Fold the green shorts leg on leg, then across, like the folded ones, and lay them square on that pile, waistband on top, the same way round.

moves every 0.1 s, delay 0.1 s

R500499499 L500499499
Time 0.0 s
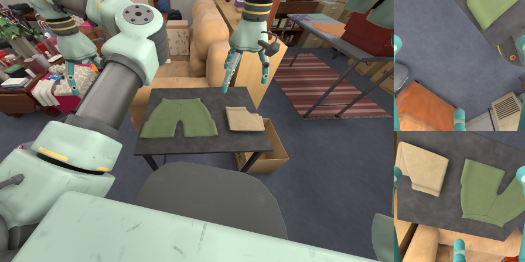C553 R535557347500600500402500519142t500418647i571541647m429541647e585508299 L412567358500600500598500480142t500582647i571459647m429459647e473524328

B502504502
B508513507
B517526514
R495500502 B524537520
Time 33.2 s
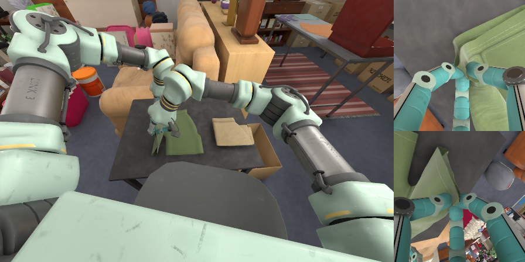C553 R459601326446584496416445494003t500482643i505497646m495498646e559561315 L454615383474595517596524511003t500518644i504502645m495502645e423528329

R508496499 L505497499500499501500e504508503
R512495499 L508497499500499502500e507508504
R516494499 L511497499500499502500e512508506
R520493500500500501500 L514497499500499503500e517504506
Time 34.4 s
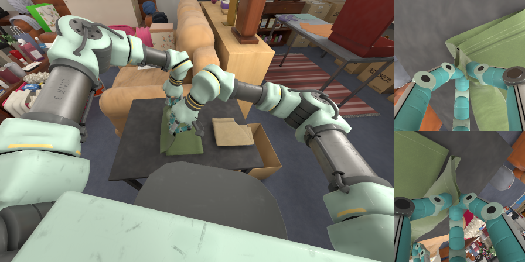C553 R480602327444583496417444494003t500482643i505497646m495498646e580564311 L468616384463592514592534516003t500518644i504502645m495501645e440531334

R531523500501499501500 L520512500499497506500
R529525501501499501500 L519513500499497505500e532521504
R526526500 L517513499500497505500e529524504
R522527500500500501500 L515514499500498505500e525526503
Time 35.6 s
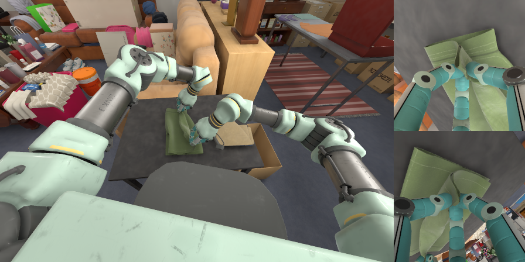C553 R497625328442581496419442493003t500482643i505497646m495498646e594578301 L478628384450586509585547522003t500517644i504502645m495501645e461545335

L500501498500500501500
hold
hold
hold
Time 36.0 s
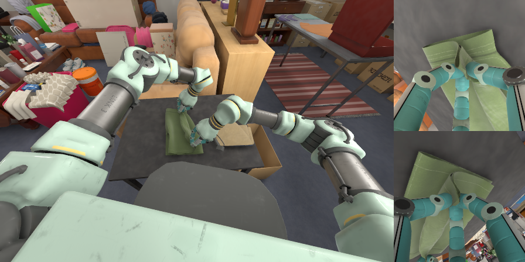C553 R497626328442581496419442493003t500482643i505497646m495498646e595579301 L478629384449586509585548522003t500517644i504502645m495501645e461546335

L500499499
hold
R499500499 L500500499
R499502499
R498505498 L499502499
R498508498 L500503499
R498509498 L500504498
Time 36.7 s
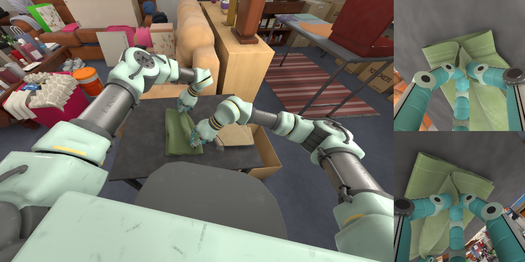C553 R497627328442581496419442493003t500482643i505497646m495498646e594580301 L478629384449586509585548522003t500517644i504502645m495501645e462547335

R498510498 L500504498
R498508498501500501500 L500503498
R499507498 L500503499
hold
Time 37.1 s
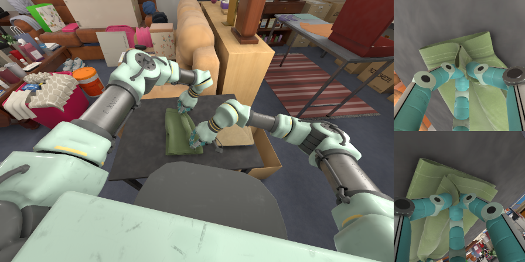C553 R496630328442581496419442492003t500482643i505497646m495498646e594582300 L478631384449586509585548522003t500517644i504502645m495501645e462548335

R500501499500500500500
hold
hold
L499498498
hold
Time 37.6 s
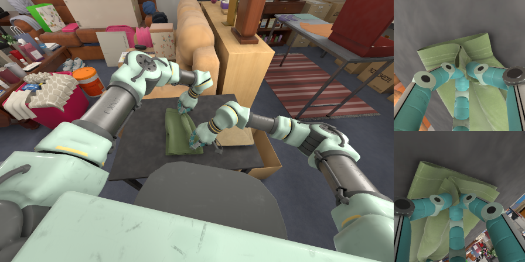C553 R496631328442581496419442492003t500482643i505497646m495498646e594583300 L478632384449586509585548522003t500517644i504502645m495501645e462548335

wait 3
Ri468488474
R500498499
Rt500514494i472488478m528488478 Lt500488494i476509483m524509483
Rt500510498i485496489m515496489 Lt500492497i481506488m519507488
Rt500503502i504506498m496506498 L500498499i484505489m517506489
R500498499t500500503i510510500m490510500 Lt500495499i494500495m507500495
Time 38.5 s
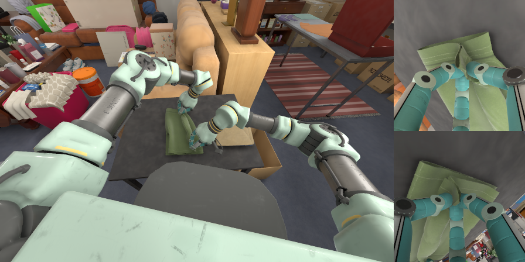C553 R496631328442581496419442492001t500484644i506500646m495500646e594583300 L478631384449586509585548522003t500518644i505502646m494501646e462548335

Ri510510500m489510501 Lt500498502i506493500m495493500
Rt500498502i508508501m492507502 Lt500499502i510491501m491491501
Rt500500501i503503501m497502501 L499498499t500500502i510491502m490491502
Li507494501m494495501
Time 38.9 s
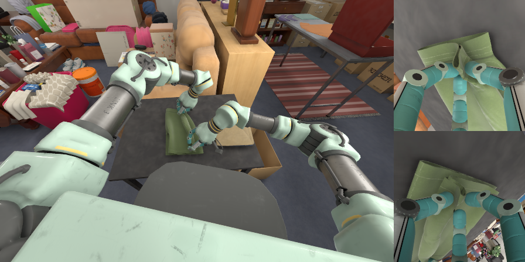C553 R496631328442581496419442492019t500483647i515509646m485509647e594583300 L478631384449586509585548522014t500517647i513494646m487493646e462548335

Rt500498500i502501500m498501500 Lt500503500i505496500m495497500
R500498499 L499498498
Rm498501500 Li502499500m498499500
hold
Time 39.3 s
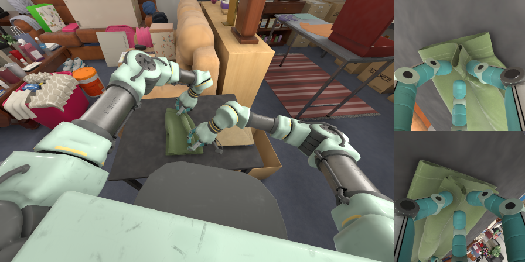C553 R496630328442581496419442492023t500481647i517510646m483510647e594582300 L478631384449586509585548522024t500520647i517490646m483490646e462548335

Rt500496500i503501500m497502500 L500498499t500503500i503499500m497498500
Lt500503500
Ri502501500 L500498499m498499500
hold
Rt500497500i503502500m497502500 Lt500504500i503498500m497498500
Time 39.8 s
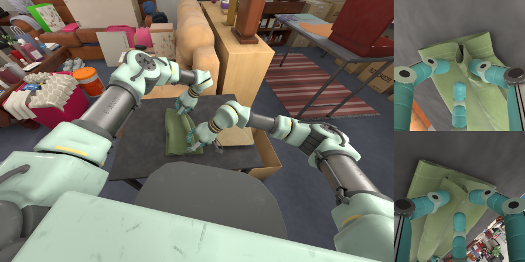C553 R496630328442581496419442492029t500477647i520511646m481511647e594582300 L478631384449586509585548522029t500522647i520489646m480489646e462548335

R500498499
hold
hold
R500498499t500498500i502501500m498501500 L500497499t500502500i502499500m498499500
R501497499m498501500 L501496499
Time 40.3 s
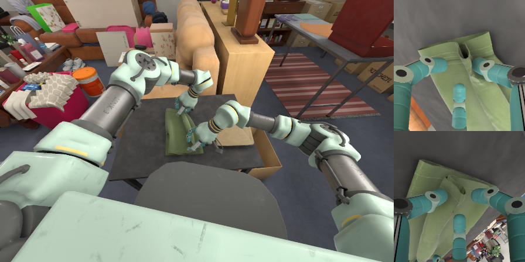C553 R496630328442581496419442492036t500474647i523513646m478513647e594582300 L478631384449586509585548522037t500526647i523487646m477487646e462548335

R504495499t500496500i503502500m497502500 L503494499t500503500i503498500m497498500
R507492499m497501500 L506492499
R509489500t500496500i504502500m496502500 L509489499t500504500i503498500m497498500
R511486500 L512486499
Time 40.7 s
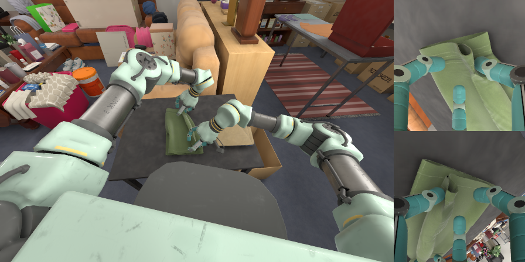C553 R498629328442581496419442492043t500470647i526515646m474515647e596581300 L480629384449586509585548522044t500530647i526485646m474485647e464547335

R513485500t500496500i504502500m496502500 L513485499t500504500i504498500m496498500
R514484500 L514484499
R513484500t500496500i503502500m497502500 L513485499t500503500i504498500m496498500
R512485500 L512486500
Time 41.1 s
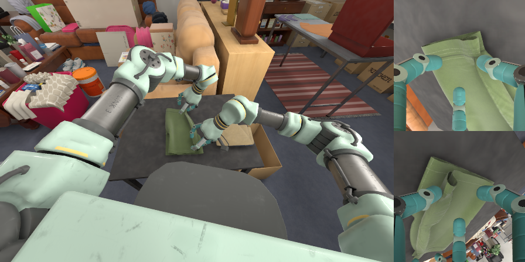C553 R502624328442581496419441492052t500466647i529517647m471517647e599578299 L484625384449586509585548522052t500534647i529483646m471483647e467545334

R510488500t500497500i503502500m497502500 L509489500t500504500i503498500m497498500
R507491499 L507491500t500503500
R504494499
R502496499
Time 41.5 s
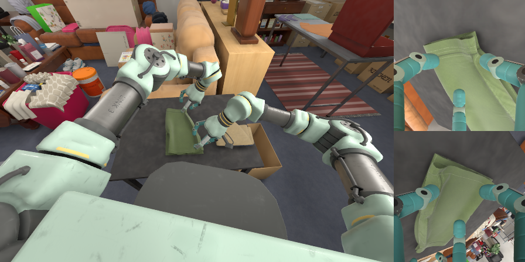C553 R505621328442581496419441492058t500463647i532518647m468519647e601576298 L487622385449586509585548522059t500537647i532482646m468481647e470544334

hold
hold
hold
L499498498500498501500t500499500m500501500
L499498498501497502500
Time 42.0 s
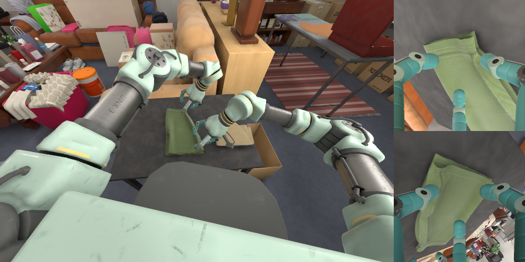C553 R505621328442581496419441492058t500463647i532519647m468519647e602576298 L487622385449585509585548522059t500537647i532481646m468481647e470544334

L497497498502495502500
L496497497504493500500
L494496497505491497500
L492495496506489495500
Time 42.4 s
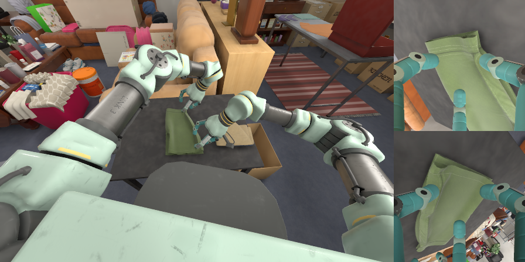C553 R505621328442581496419441492058t500463647i532519647m468519647e601576298 L486621384448585508583548530058t500537647i532481646m468482647e470544334

L490494496508486494500
L489494496509484493500e476499505
L488494496510481492500e473498504
L488494495510480491500e470497503
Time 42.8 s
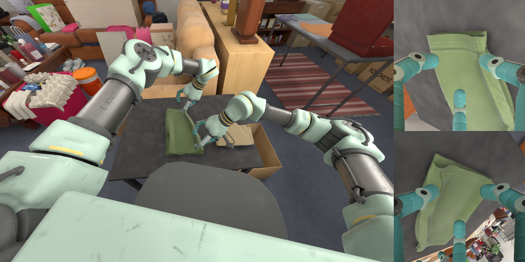C553 R505621328442581496419441492058t500463647i532519647m468519647e602576298 L483620383454588508578537550058t500537647i532481646m468482647e462542335

L487494495510479490500e470496503
L487493494510478490500e468497502
L486492494509478490500
L486493493508478489500
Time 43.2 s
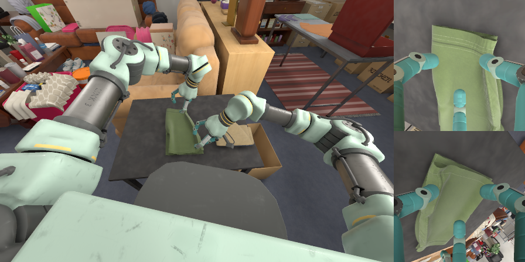C553 R505621328442581496419441492058t500463647i532519647m468519647e602576298 L480619382461592507569524568058t500537647i532481646m468482647e451540336

R500498500 L485493493508478489500
R500497501 L485493492507477489500
R501496502500500499500 L485493492506477489500
R501496503500500498500 L485493492506477488500
